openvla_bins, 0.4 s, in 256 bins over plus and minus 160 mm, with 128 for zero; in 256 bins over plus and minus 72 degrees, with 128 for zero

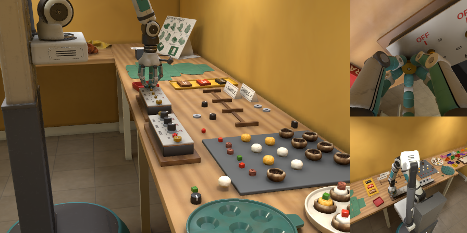R -116 -148 1821, -4 94 35, -96 6 -26, 23, tips 0 -19 147, 18 -6 148, 12 16 148, -11 15 147, -17 -6 147. Base. Camera 528, -1 -95 -32

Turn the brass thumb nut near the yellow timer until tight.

129 129 127 131 166 142 11 128 131 126 120 131 124 124 122 124 131 123 124 134 129 124 128 128 128
